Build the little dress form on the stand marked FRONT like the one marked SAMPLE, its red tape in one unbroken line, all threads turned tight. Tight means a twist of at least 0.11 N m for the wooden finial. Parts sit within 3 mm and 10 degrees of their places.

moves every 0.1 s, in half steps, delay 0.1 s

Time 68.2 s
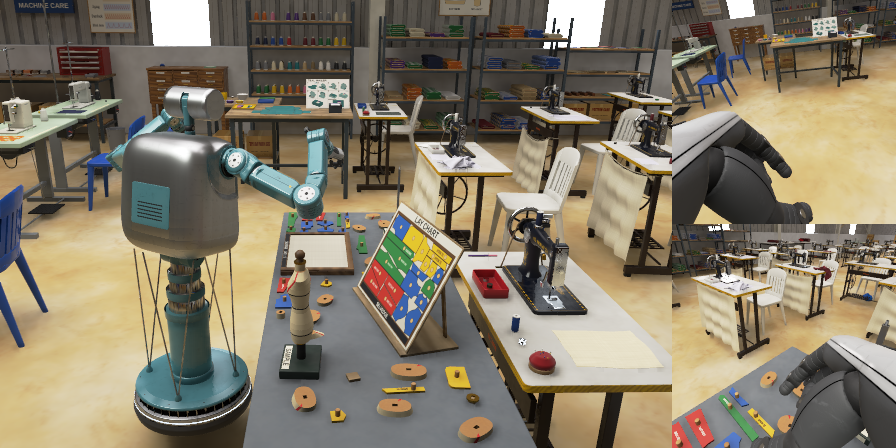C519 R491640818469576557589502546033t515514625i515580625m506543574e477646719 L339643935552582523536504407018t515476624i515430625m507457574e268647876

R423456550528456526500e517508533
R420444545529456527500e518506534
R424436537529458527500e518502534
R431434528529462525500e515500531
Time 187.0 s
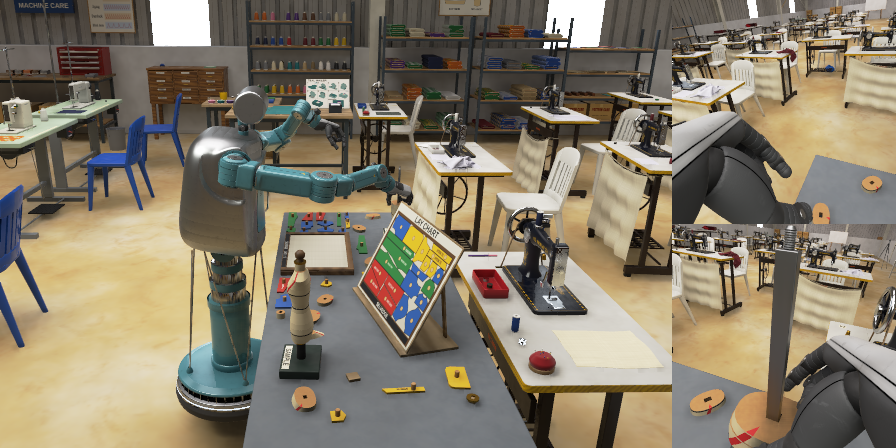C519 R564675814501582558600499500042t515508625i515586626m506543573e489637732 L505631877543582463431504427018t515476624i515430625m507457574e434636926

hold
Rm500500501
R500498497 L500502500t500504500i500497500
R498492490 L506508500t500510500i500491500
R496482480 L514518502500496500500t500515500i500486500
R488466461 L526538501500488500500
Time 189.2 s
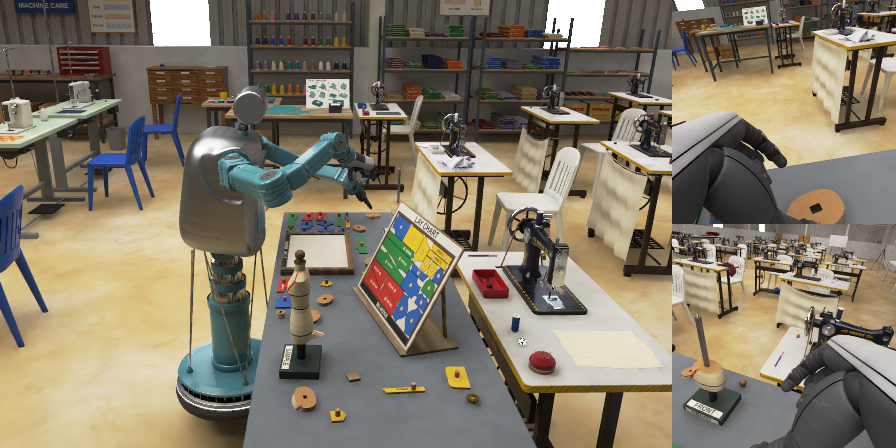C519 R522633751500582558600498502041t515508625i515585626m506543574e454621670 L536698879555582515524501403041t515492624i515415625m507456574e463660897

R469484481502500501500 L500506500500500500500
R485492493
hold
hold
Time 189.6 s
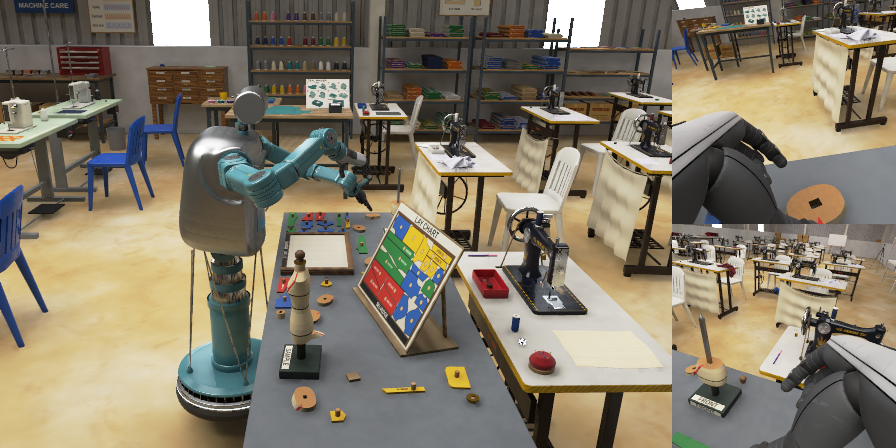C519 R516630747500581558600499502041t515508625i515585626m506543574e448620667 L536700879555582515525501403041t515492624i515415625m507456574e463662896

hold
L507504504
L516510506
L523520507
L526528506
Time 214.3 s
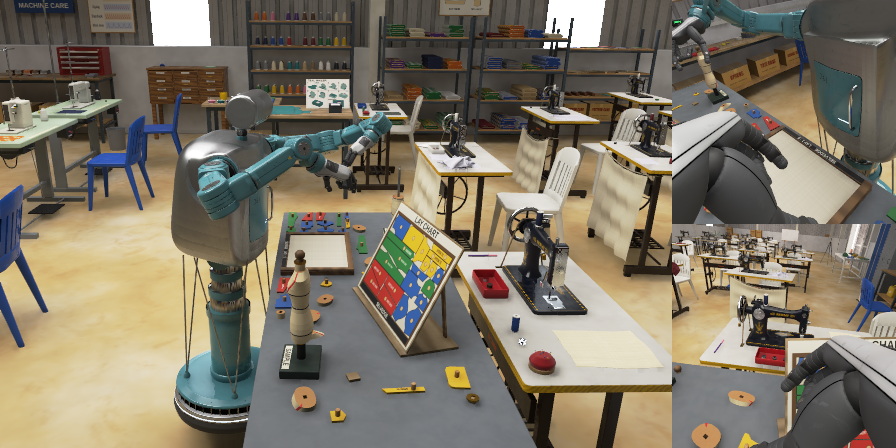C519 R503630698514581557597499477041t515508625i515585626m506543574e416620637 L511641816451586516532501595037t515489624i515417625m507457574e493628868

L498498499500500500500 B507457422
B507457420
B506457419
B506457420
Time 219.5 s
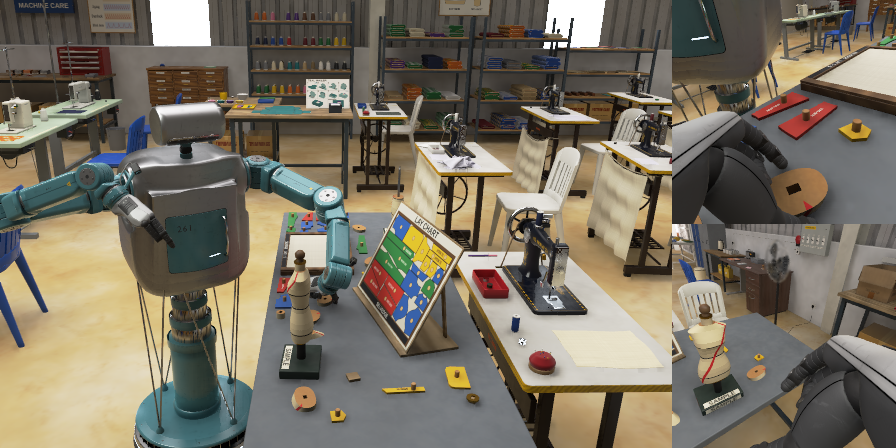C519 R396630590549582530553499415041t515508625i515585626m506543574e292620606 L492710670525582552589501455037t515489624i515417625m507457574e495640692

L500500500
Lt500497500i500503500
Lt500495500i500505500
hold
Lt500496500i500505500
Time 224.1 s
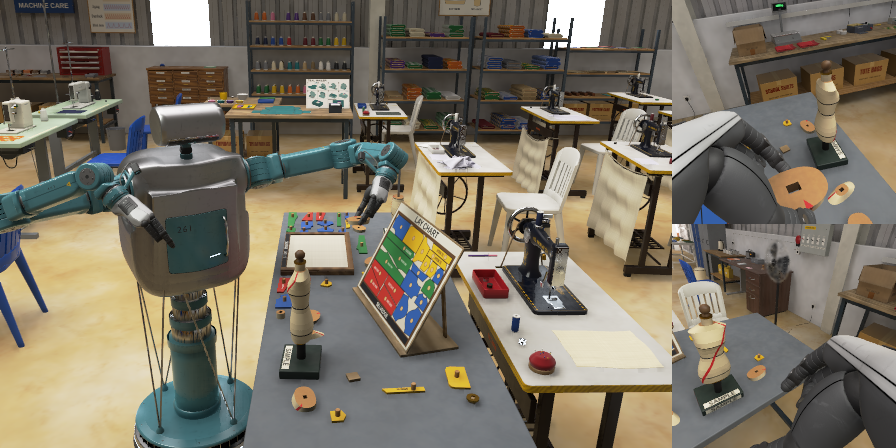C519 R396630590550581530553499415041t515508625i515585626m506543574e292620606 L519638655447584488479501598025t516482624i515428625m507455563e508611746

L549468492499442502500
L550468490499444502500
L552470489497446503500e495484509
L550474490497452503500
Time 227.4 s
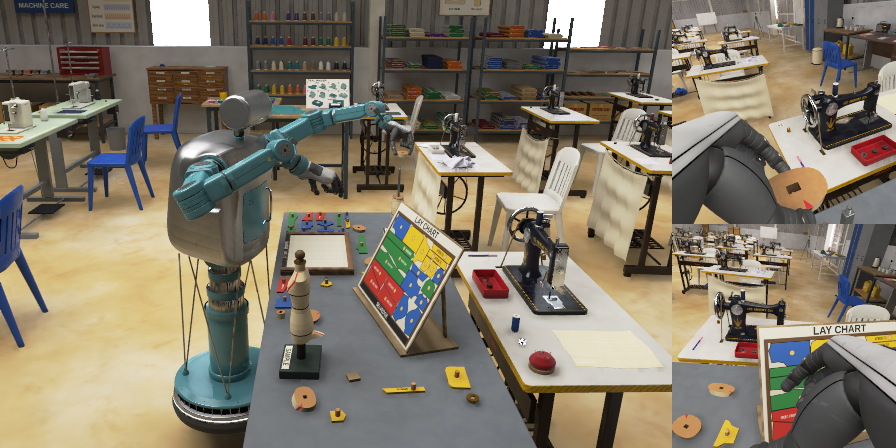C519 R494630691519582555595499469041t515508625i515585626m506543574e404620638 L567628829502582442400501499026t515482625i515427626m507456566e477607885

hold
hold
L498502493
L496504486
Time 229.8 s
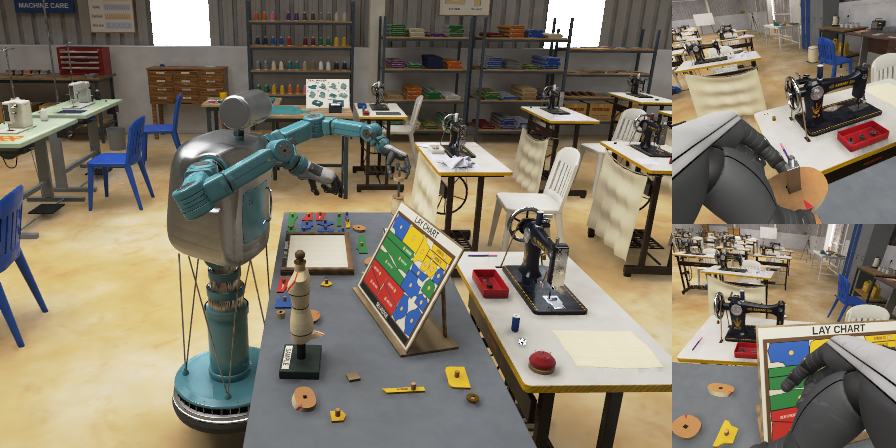C519 R494630691519581555595499469041t515508625i515585626m506543574e403620637 L563651816502581442400502500026t515482624i515427625m507456566e477612885

L502566501t499493499i501508499m500500499
L502550501t499492499i501509498m500499498
L499536502t500493499i501507498
L499524502t500496500i500504500m500500499
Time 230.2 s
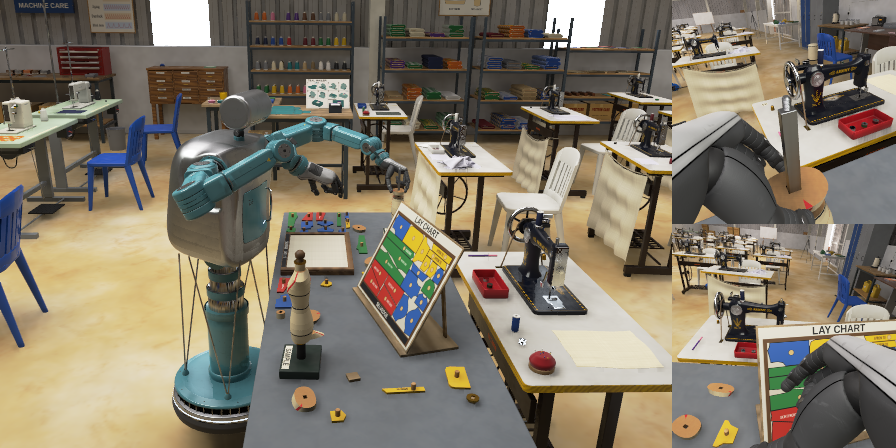C519 R494630691519582555595499469041t515508625i515585626m506543574e403620637 L563664816501581442400502500025t515482624i515428625m507455564e478616885

Lt500499500i500501500m500501501
Lt500501500i500500501
L500500500t500501500i500499500
Lt500502500i500498500
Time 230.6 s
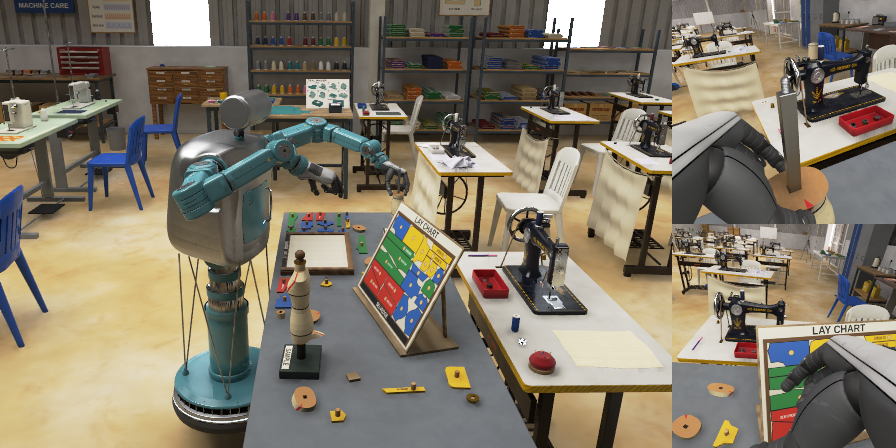C519 R494630691519582555595499469041t515508625i515585626m506543574e403620637 L563666816502582442400502500027t515483624i515426626m507456565e478617885

L500500500t500503500i500498500
Lt500504500i500494500m500500502
Lt500502500m500501505
Lm500500506
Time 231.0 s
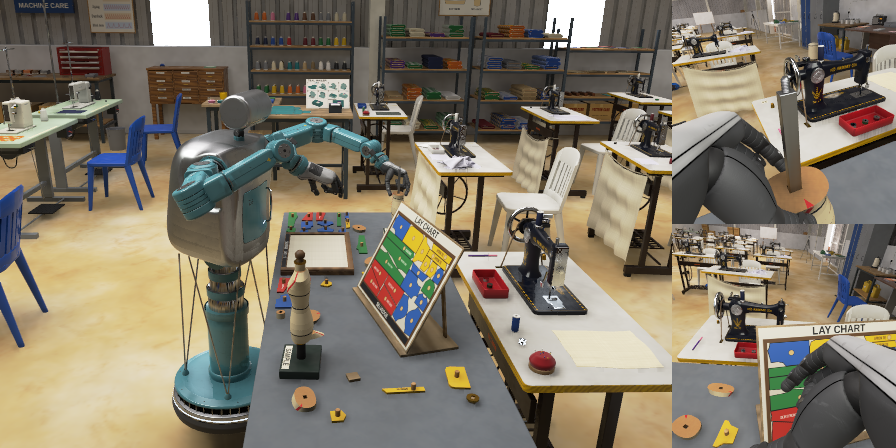C519 R494630691519582555595499469041t515508625i515585626m506543574e403620637 L563666816502582442400502500032t515486624i515422626m507456566e478617885

Lm500500506
Lm500500504
Lm500500503
hold
hold
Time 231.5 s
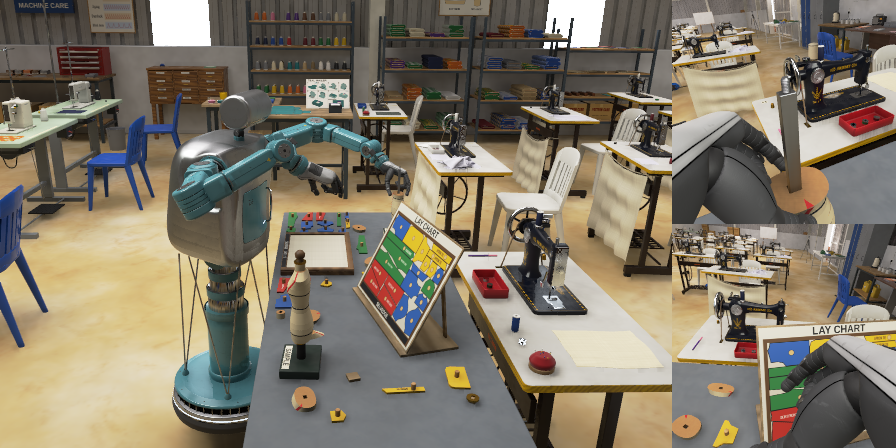C519 R494630691519582555595499469041t515508625i515585626m506543574e403620637 L563666816502582442400502500033t515487624i515420626m507456574e478617885

hold
hold
hold
L501500498
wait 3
L499492507
L501482517500502500500
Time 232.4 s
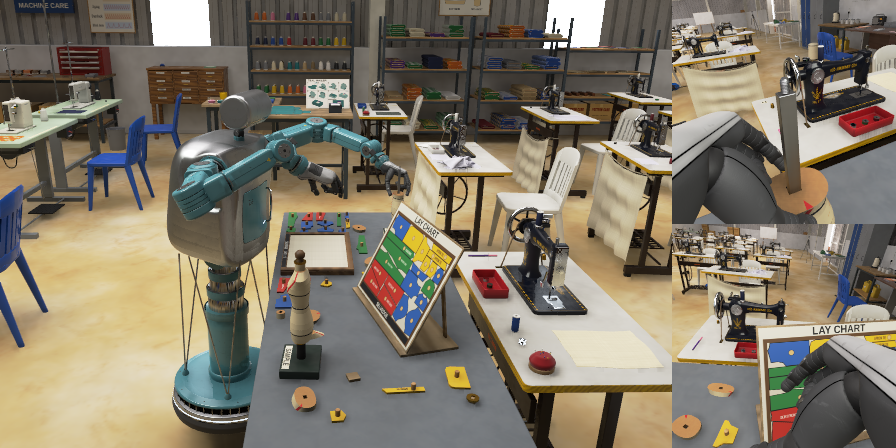C519 R494630691519582555595499469041t515508625i515585626m506543574e403620637 L563666816502582442400502500033t515487624i515420626m507456574e479616885

L504468532500504500500
L508462543500508500500
L508466549500516500500
L507478551500524500500t500503500i500497499
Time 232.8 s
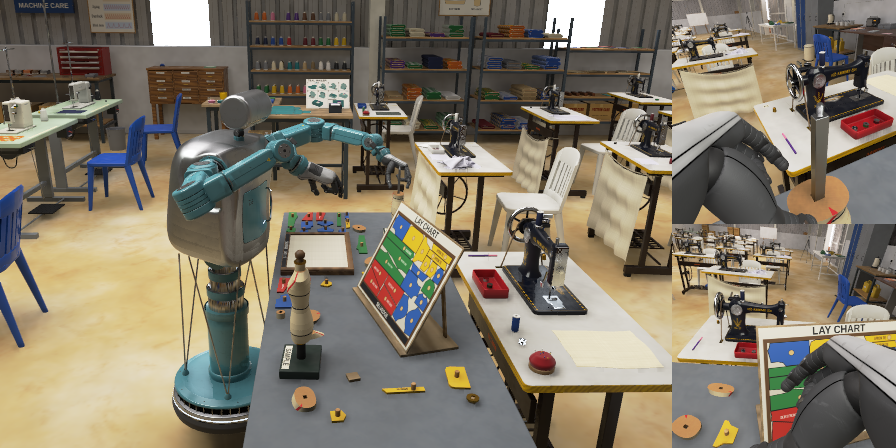C519 R494630691519581555595499469041t515508625i515585626m506543574e403620637 L564659823499582442400502504033t515487624i515420626m507456574e476617887

L498490551500530500500t500508500i500492499
L489500551500536500500t500513500i500487500
L474512552500540500500t500513500i500487500
L464524551500542500500
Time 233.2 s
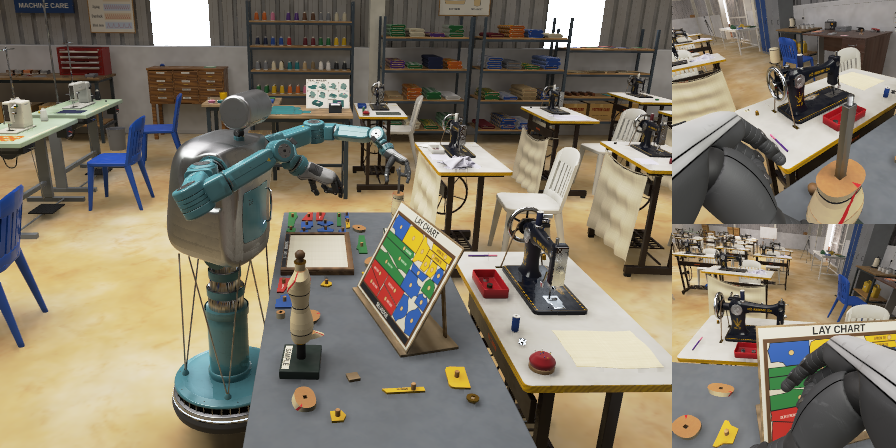C519 R494630691519581555595499469041t515508625i515585626m506543574e403620637 L562657834486581444404502527048t515496624i515409625m507456574e476619887

L456536549500544500500
L451544545500546500500
L446552538500546500500
L443560527502546501500
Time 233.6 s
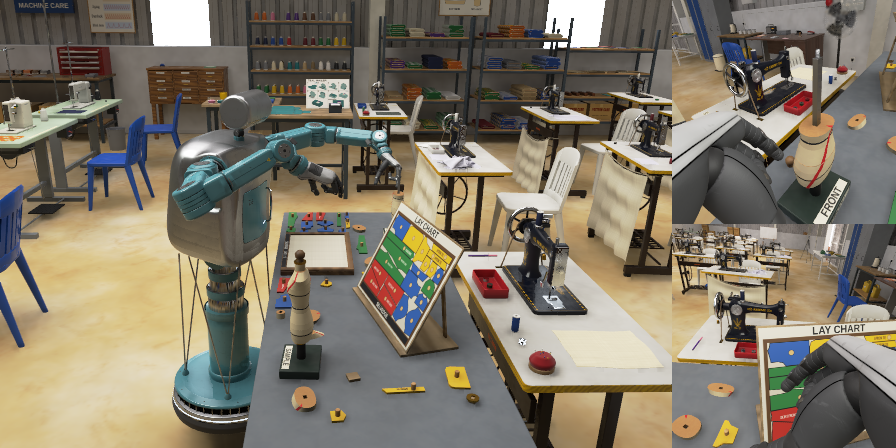C519 R494630691519581555595499469041t515508625i515585626m506543574e403620637 L552665845469581451417502556057t515502624i515404625m507456574e477622887

L443566515502544501500
L445574503502544501500
L447582489503540500500
L453584475501536498500
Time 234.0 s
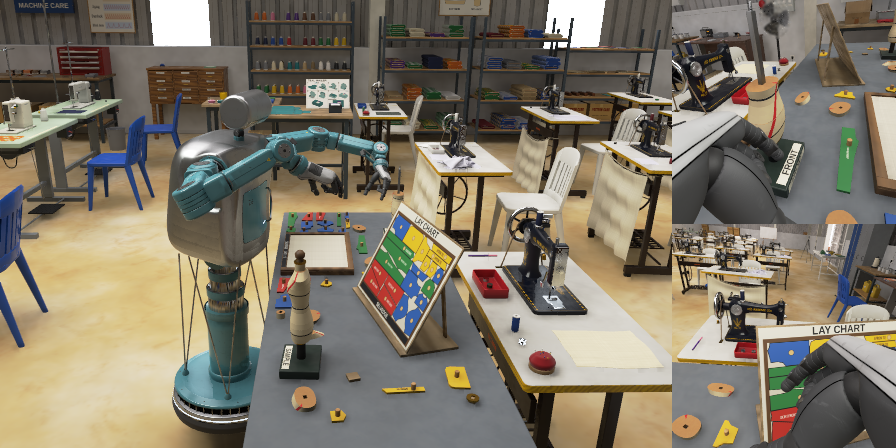C519 R494630691519582555595499469041t515508625i515585626m506543574e403620637 L539680848455582464439501579057t515503624i515404625m507456574e479626885

L462580470500528500500
L474574472502520501500
L484556481502510501500
L494536492500504500500e504522493
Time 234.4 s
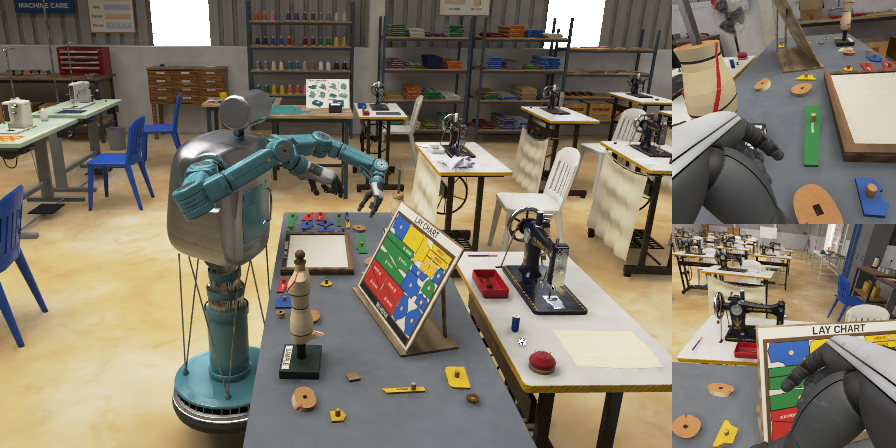C519 R494630691519582555595499469041t515508625i515585626m506543574e403620637 L531697842449582474455501589057t515503624i515404625m507456574e482632882

L498516499
L500506500
L501500498
hold
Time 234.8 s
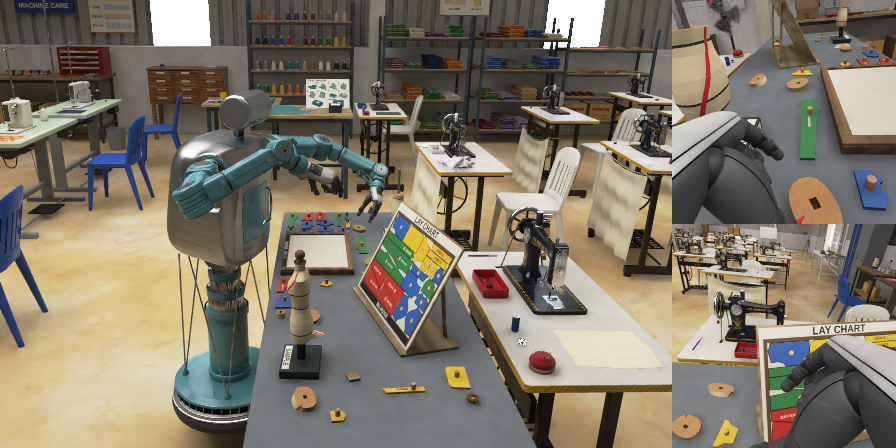C519 R494630691519582555595499469041t515508625i515585626m506543574e403620637 L531700842449582474456501590057t515503624i515404625m507456574e483635881

L498500499
L493504496
L485510493
L478518489
L476528488
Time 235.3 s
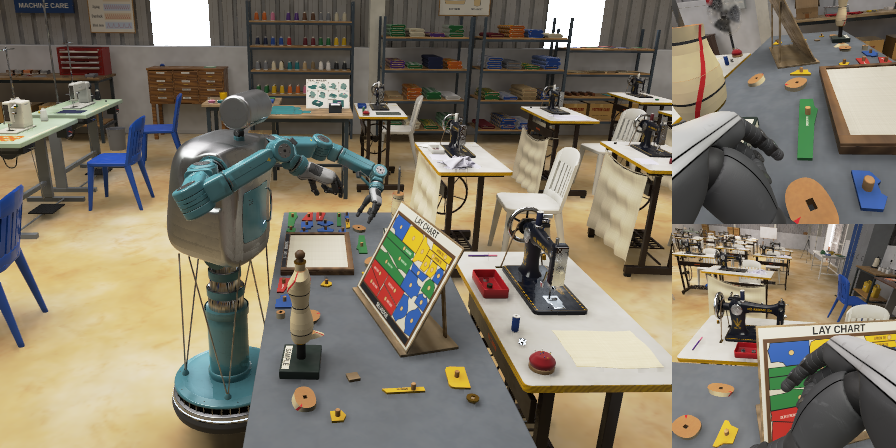C519 R494630691519582555595499469041t515508625i515585626m506543574e403620637 L529701841449582474456501590057t515503624i515404625m507456574e482635882

L483534489
L492536494
L497530497
L499522502
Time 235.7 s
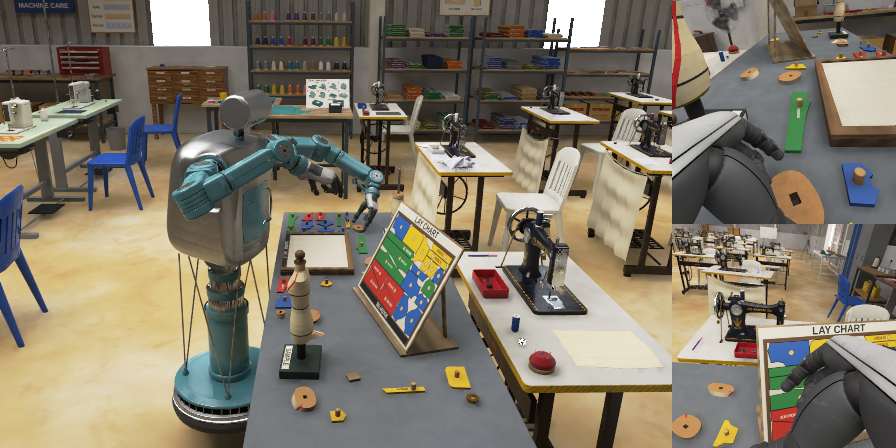C519 R494630691519582555595499469041t515508625i515585626m506543574e403620637 L526707839449582474456501590057t515503624i515404625m507456574e481637883

L500512500
L500504500
hold
Lt500496500i500504500
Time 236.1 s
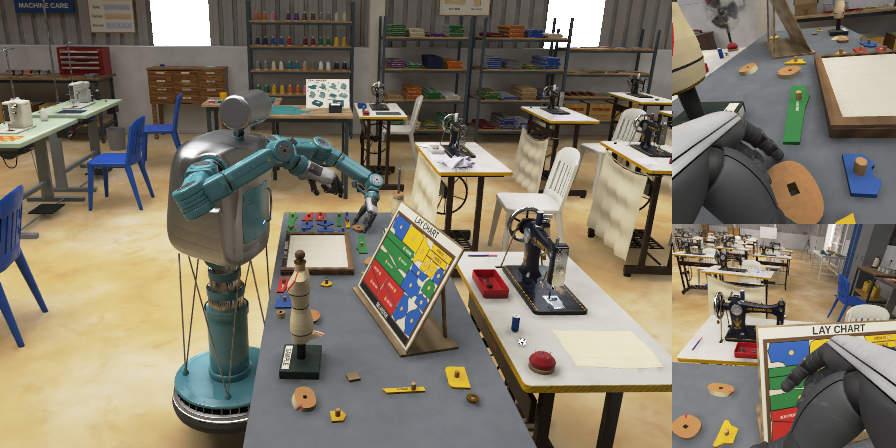C519 R494630691519582555595499469041t515508625i515585626m506543574e403620637 L526710839449582474456501590057t515503624i515404625m507456574e482638882

Lt500494500i500506500
Lt500494500i500506500
Lt500494500i500506500
Lt500494500i500506500
Lt500494500i500506500
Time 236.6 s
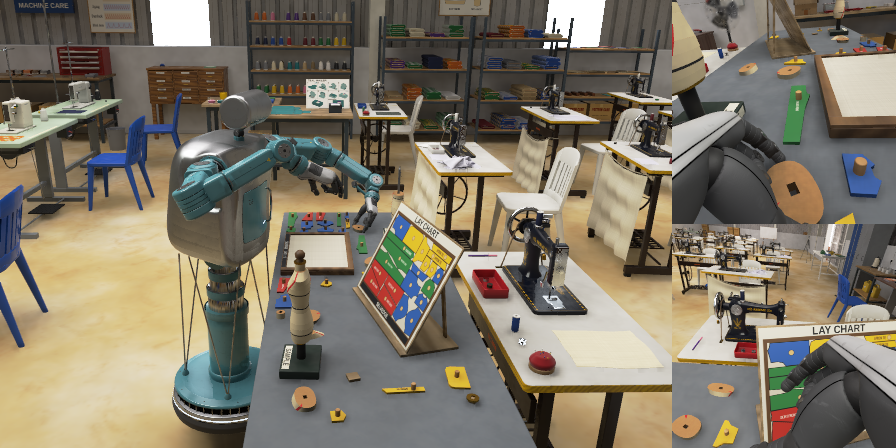C519 R494630691519582555595499469041t515508625i515585626m506543574e403620637 L526710839449582474456501590047t515496624i515411625m507456574e482638882

Lt500499500i500502500
Lt500495500i500506500m500500499
Lt500490500i500511500m500500497
Lt501486500i501513500
Lm500500497
Lt500486500i501513500m500500497
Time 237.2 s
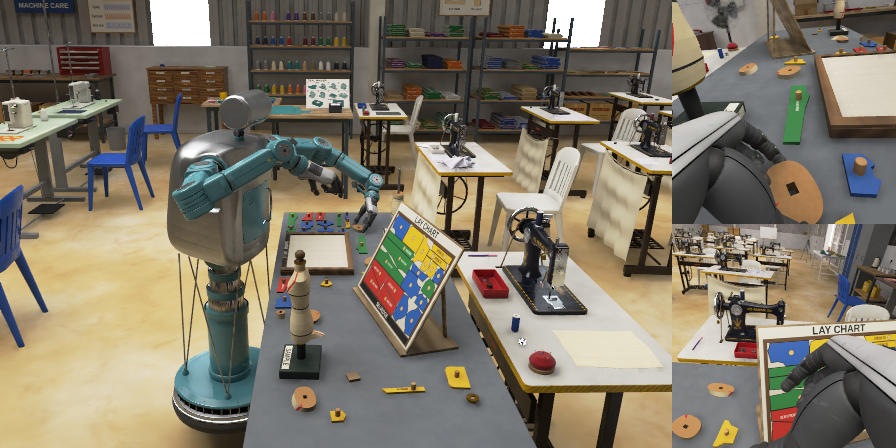C519 R494630691519582555595499469041t515508625i515585626m506543574e403620637 L526710839449582474456501590044t515494624i515414625m507456571e482638882

Lm500500497
Lm500500497
hold
L500498500m500500497
L500490500
L500478503m500500497
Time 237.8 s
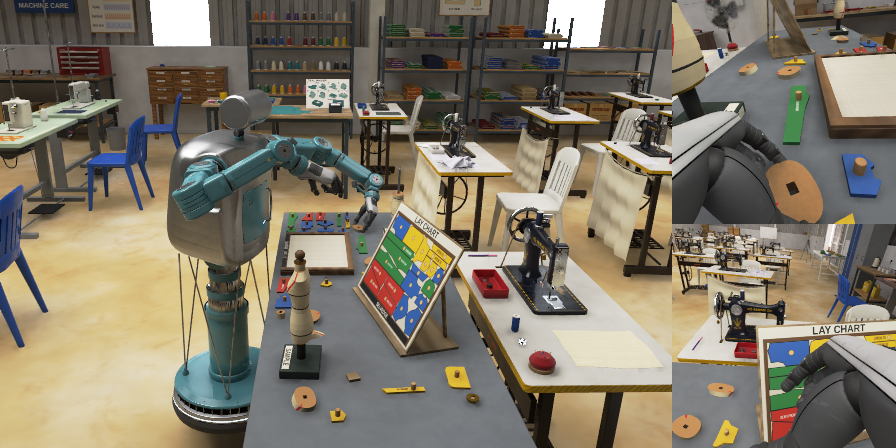C519 R494630691519582555595499469041t515508625i515585626m506543574e403620637 L526710839449582474456501590043t515494624i515414625m507456566e482638882

L499458507500496500500
L498440512500488500500
L496422517500478500500m500499499
L493410523500468500500
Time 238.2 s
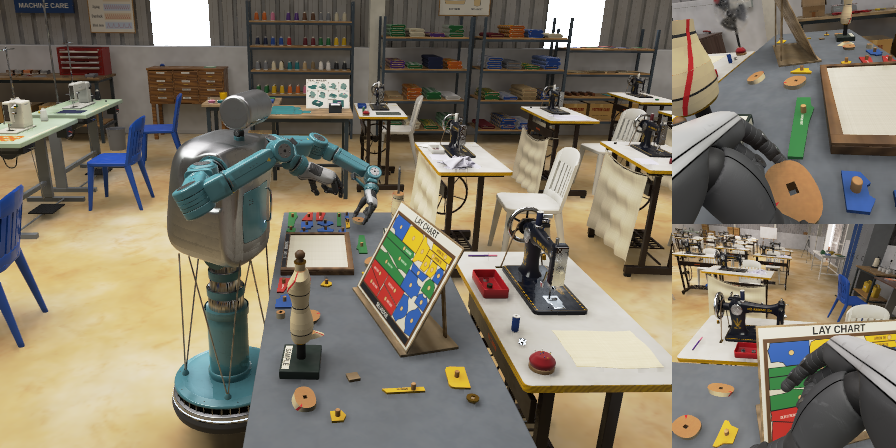C519 R494630691519581555595499469041t515508625i515585626m506543574e403620637 L526700841451582471450501587043t515494624i515414625m507456564e478634886

L494406526499460502500
L494410529499456502500
L494414529499456502500
L494414529499456502500
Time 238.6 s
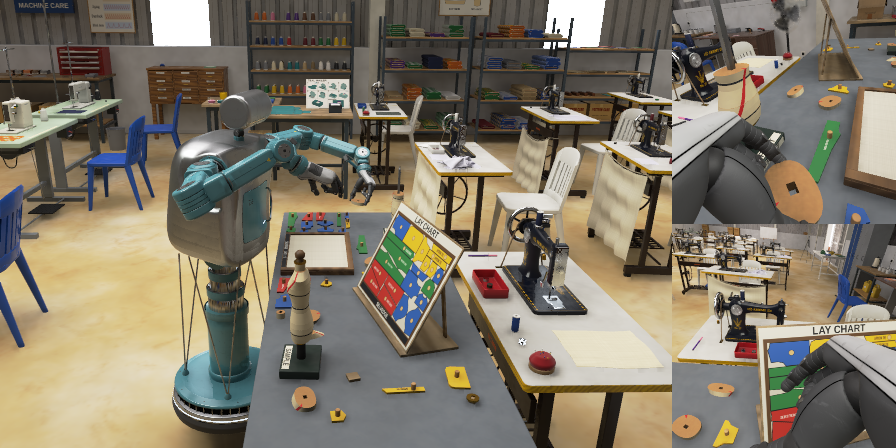C519 R494630691519581555595499469041t515508625i515585626m506543574e403620637 L525681846461582458427501569044t515494624i515414625m507455563e462627896

L492416528499454502500e422490523
L494418529499454502500
L495420527497454500500
L494422529497454500500
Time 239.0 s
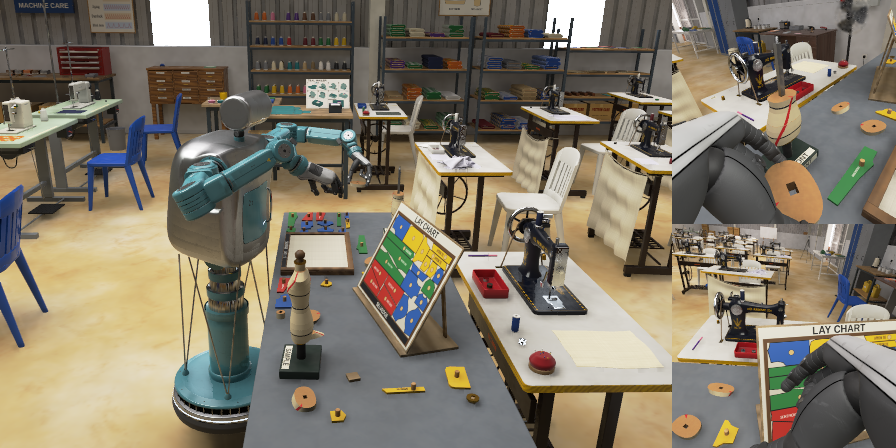C519 R494630691519581555595499469041t515508625i515585626m506543574e403620637 L524663851477581447409501541044t515494624i515414625m507455563e446624901

L494422529499454502500
L497422531499454502500
L497422531500454500500e459484499
L498424533500454500500e464486499
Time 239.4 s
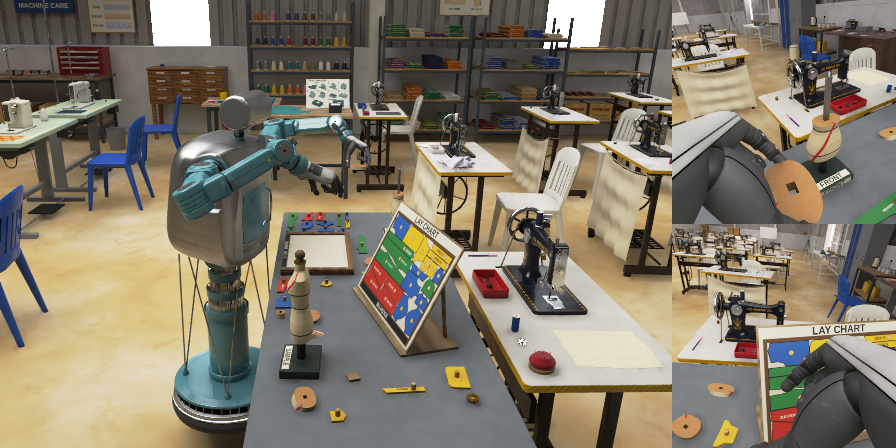C519 R494630691519581555595499469041t515508625i515585626m506543574e403620637 L524646858496581441400501508044t515494624i515414625m507455563e433621902

L500424534499454502500
L502426538497456500500
L505436538498462499500
L509450536500470500500
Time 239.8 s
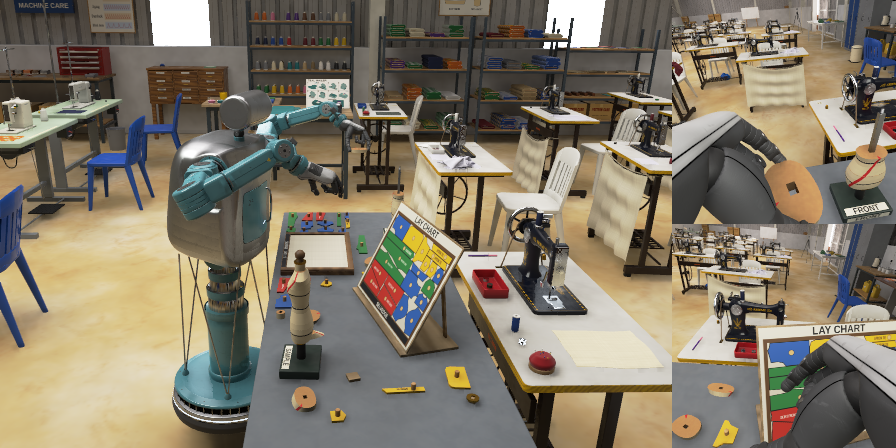C519 R494630691519582555595499469041t515508625i515585626m506543574e403620637 L525630866515581443403501475044t515494624i515414625m507455563e427617902

L512468529500482500500
L512484520500490500500
L507496511
hold
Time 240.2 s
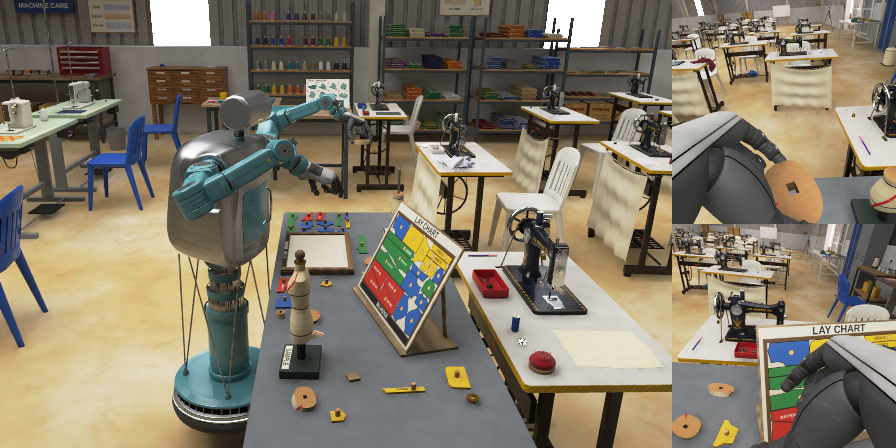C519 R494630691519582555595499469041t515508625i515585626m506543574e403620637 L527624871522581445407500463044t515494624i515414625m507455563e427614902

L500500500
hold
B500499499
B500493495
B498483487
B497470478
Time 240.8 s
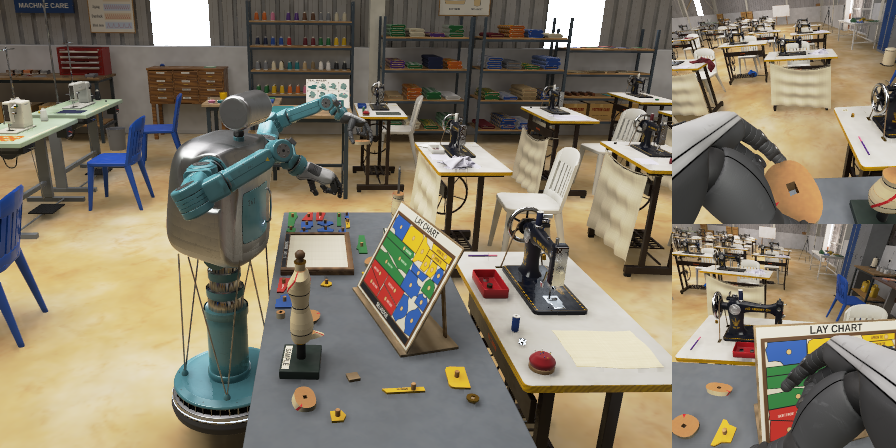C519 R493630689519582554595499468041t515508625i515585626m506543574e402620636 L528625869522580445407500464044t515494624i515414625m507455563e428614900

B495459470
B494449463
B493443458
B493439454
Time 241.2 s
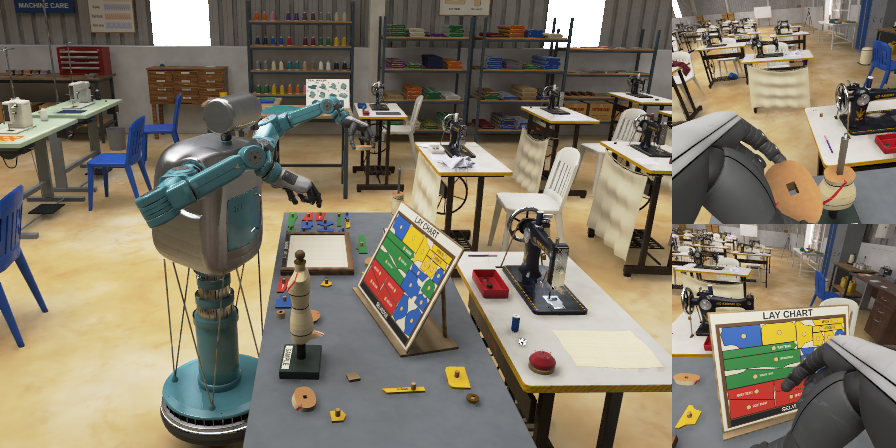C519 R476630662525582552591499459041t515508625i515585626m506543574e383620621 L528624838516580443404500474044t515494624i515414625m507455563e431614882

B492437453
B492437453
B492440456
B493446460
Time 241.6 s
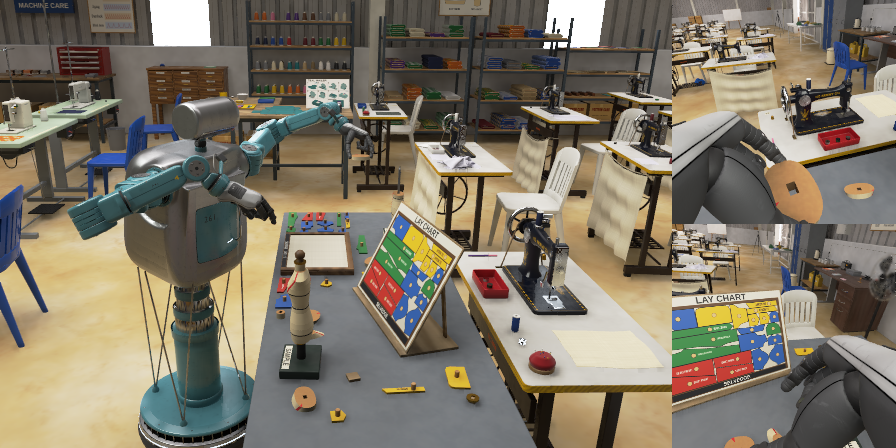C519 R446630626532581548584499446041t515508625i515585626m506543574e349620599 L522624793508581441401501488044t515494624i515414625m507455563e433614851

B495455466
B496465473
B497476481
B499487490
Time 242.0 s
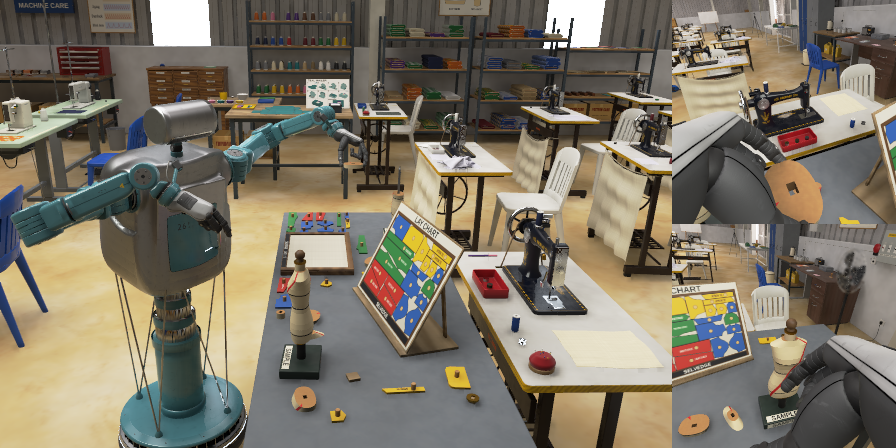C519 R423630605537581545579499438041t515508625i515585626m506543574e321620587 L515624763502581441400501497044t515494624i515414625m507455563e432614828

hold
hold
hold
hold
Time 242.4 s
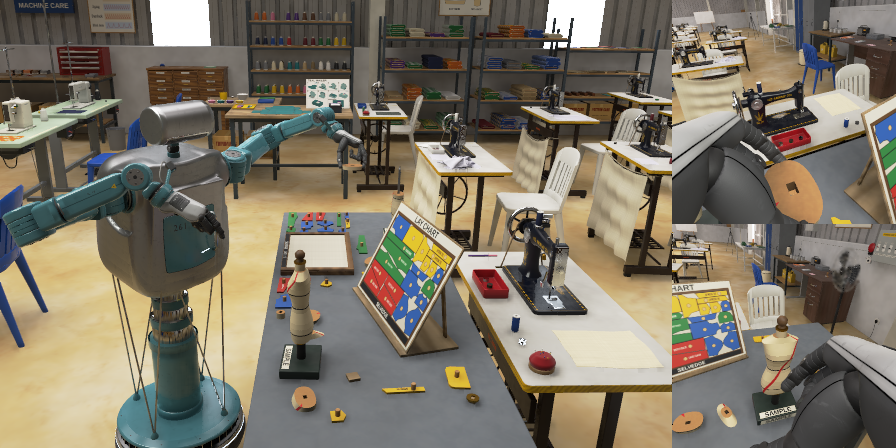C519 R421630603537582545578499438041t515508625i515585626m506543574e317620585 L515624761502581441400501498044t515494624i515414625m507455563e432614824

Lt502486499
hold
hold
hold
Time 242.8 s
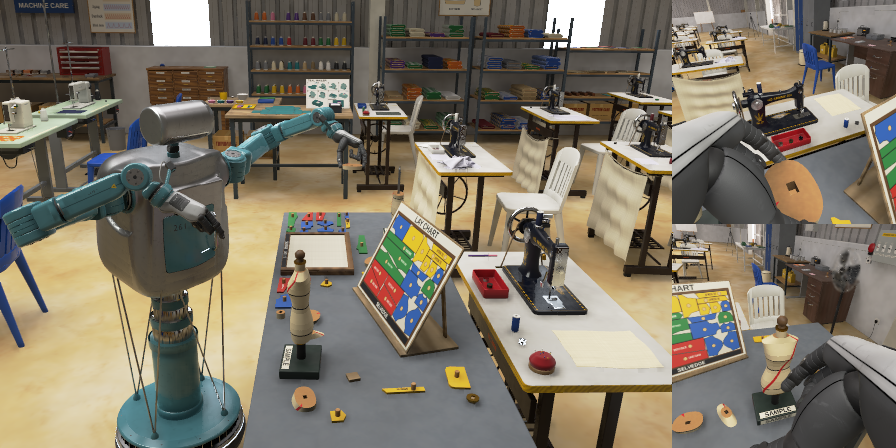C519 R421630603537582545578499437041t515508625i515585626m506543574e317620585 L515624761502581441400501498044t516493624i515414625m507455563e432614824

L502498510
L508498525500496500500
L516498545500488500500
L523498562500478500500t500487500
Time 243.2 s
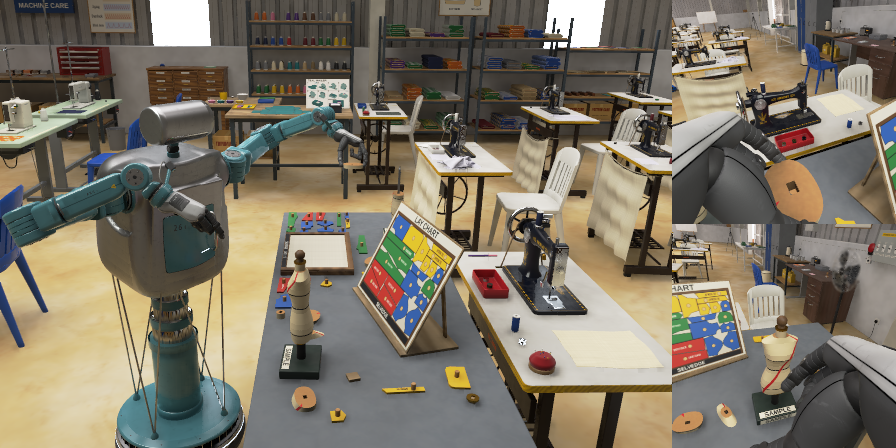C519 R421630603537582545578499437041t515508625i515585626m506543574e317620585 L516624764503581441400501496044t516493624i515414625m507455563e431614824

L529498574500464500500
L530500578500452500500
L530500573500446500500
L529500564501442498500
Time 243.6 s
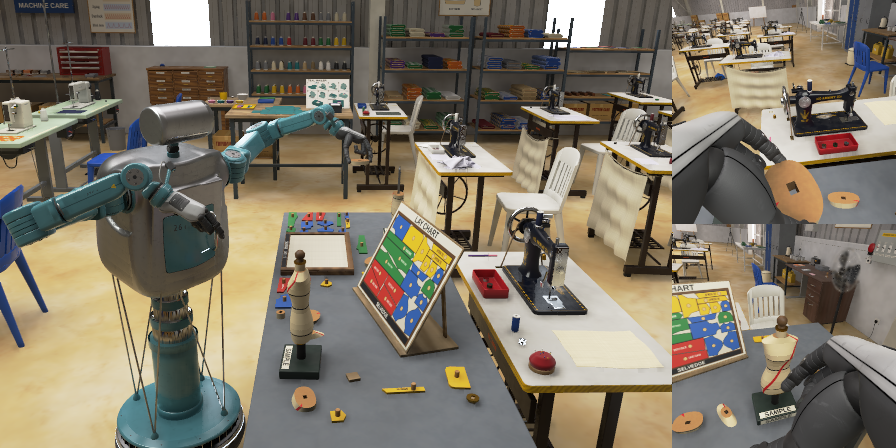C519 R421630603537581545578499437041t515508625i515585626m506543574e317620585 L523624780519580444405500468044t516494624i515414625m507455563e427612825

L530502557503442500500
L528504553502442501500e509476492
L528502550500442500500
L529504549501442498500
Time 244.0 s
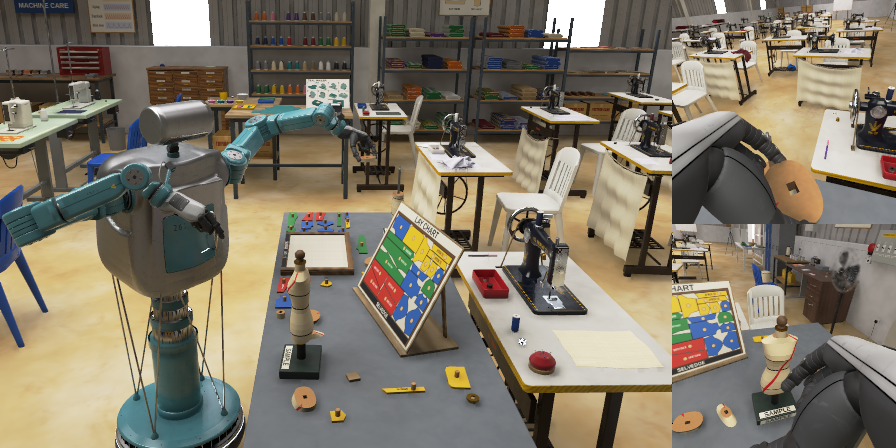C519 R421630603537582545578499437041t515508625i515585626m506543574e317620585 L530624792540581457426500432044t516494624i515414625m507455563e426605824

L531504547502440501500
L534506547502438501500
L536506547502438501500
L536508547502442501500
